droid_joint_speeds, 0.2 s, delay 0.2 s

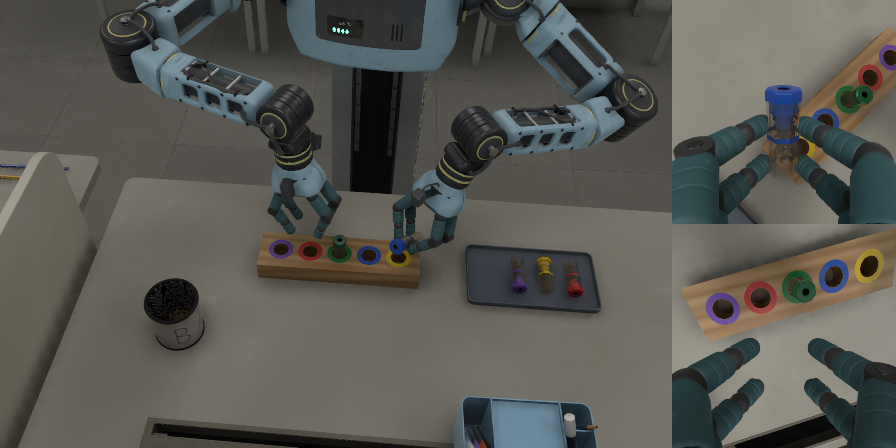R joints 85 32 -88 106 83 -80 -8, 450 -40 166, 8 15 -99, 13 98 16, 36, tips 19 -26 131, 19 26 131, -19 25 131, -19 -25 131. L joints 38 57 -47 127 66 -77 112, 432 138 145, 26 -35 -90, -60 -79 14, 17, tips 18 16 129, 19 -17 131, -19 -17 130, -19 16 130. Torso joints 668. Base. Camera 1200 158 1052, -64 -13 -75, -20 98 0

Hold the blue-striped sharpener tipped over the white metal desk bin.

[-0.07, 0.43, 0.14, 0.07, 0.04, 0.17, -0.02, 0.67, 0.000, 0.000, 0.000, 0.000, 0.000, 0.000, 0.000, 0.000, 0.000, 0.000, 0.000, 0.000, 0.10, -0.44, -0.19, -0.25, -0.34, 0.32, -0.50, 0.98, 0.000, 0.000, 0.000, 0.000, 0.000, 0.000, 0.000, 0.000, 0.000, 0.000, 0.000, 0.000, 0.000, 0.000, 0.000, 0.00]
